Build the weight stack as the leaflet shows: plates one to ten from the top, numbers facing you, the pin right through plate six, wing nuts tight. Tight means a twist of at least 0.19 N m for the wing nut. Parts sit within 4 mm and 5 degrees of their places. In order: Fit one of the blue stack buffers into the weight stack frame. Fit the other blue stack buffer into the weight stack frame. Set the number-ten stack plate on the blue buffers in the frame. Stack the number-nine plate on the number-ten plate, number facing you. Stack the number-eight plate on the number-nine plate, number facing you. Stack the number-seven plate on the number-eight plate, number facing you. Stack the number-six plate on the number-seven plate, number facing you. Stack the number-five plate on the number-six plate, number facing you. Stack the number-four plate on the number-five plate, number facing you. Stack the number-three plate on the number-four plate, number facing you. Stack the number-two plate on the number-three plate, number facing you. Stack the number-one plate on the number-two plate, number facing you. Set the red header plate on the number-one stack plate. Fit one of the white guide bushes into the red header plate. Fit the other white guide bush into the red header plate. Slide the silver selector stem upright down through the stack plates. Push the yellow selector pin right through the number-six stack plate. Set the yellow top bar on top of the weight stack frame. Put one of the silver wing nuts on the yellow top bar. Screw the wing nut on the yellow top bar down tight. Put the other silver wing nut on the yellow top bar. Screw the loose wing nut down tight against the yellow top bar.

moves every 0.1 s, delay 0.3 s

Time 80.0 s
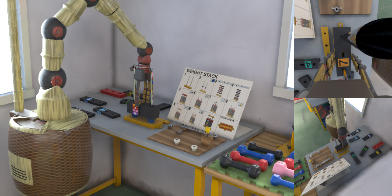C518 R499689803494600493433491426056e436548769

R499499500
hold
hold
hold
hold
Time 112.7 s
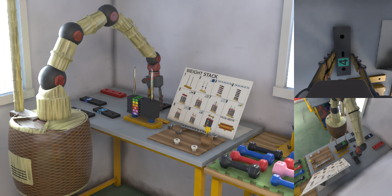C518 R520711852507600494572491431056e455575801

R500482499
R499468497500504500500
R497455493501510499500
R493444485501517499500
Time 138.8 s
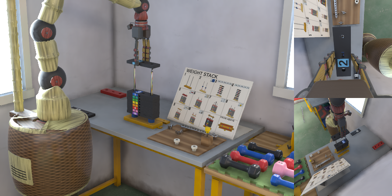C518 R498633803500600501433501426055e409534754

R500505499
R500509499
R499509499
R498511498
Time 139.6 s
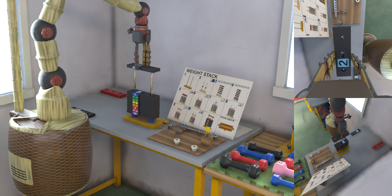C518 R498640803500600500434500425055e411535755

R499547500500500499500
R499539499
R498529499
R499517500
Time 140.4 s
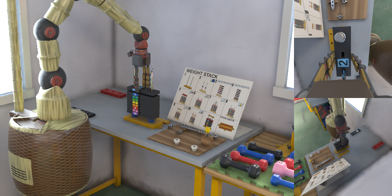C518 R498670803500600500433501425055e422541761

R499500500500500500512
hold
hold
hold
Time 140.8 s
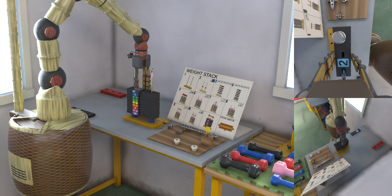C518 R498671803501600500433501425055e423541761

hold
hold
hold
hold
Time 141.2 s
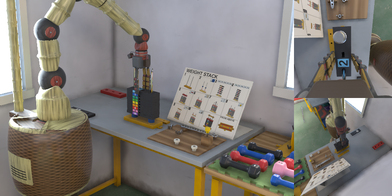C518 R498671803500600500433500425061e423541762

R499498499
hold
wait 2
R499487499
R497477496
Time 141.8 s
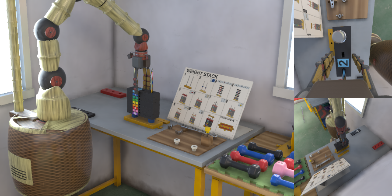C518 R498671803500600500433500426067e423541761

R489474487
R477482476
R467490467
R458498465
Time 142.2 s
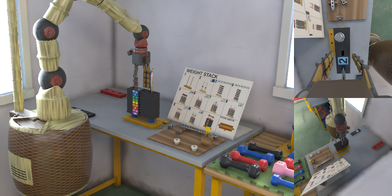C518 R498666802501600500433501425067e421540760

R450506480
R445512501499499501500
R443518521
R444523531
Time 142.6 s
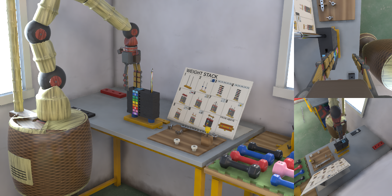C518 R483663790501600501433501426067e407537751

R445526535500499501500
R446527536501499501500
R446528536
R447528537
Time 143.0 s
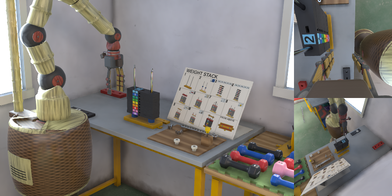C518 R461671799501600499434500425067e397537747

R447529538
R448529538502499502500
R448529538
R449529538
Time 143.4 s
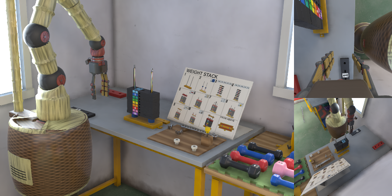C518 R440683813502600499434500424067e399538752

R452528536
R459527531
R473525519
R487523509
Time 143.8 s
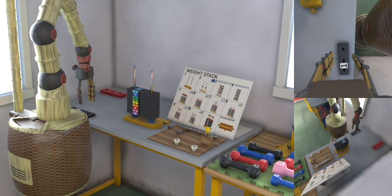C518 R420695829501600499435500424067e401542766

R496514502
hold
hold
hold
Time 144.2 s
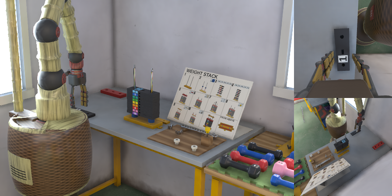C518 R411705836501600499435500424067e401547779

R501505500
R502512500500499500500
R501515499
R500513499
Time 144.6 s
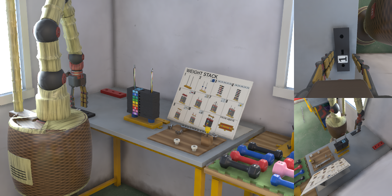C518 R411705836500600500435500424067e401548780

R500507499
R500502499
hold
hold
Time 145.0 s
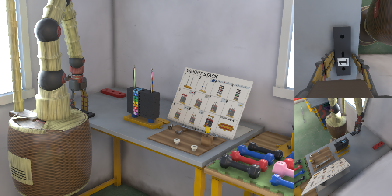C518 R411712836500600500436500423067e402551785

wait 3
R501499498
hold
hold
R500498499
R500498499500500500460
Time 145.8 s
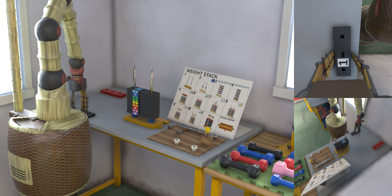C518 R411712836500600500436500423067e402551786

R500498499500500500460
R500498499500500500460
hold
R500499499
R500499499500500500460
R500499499500500500460
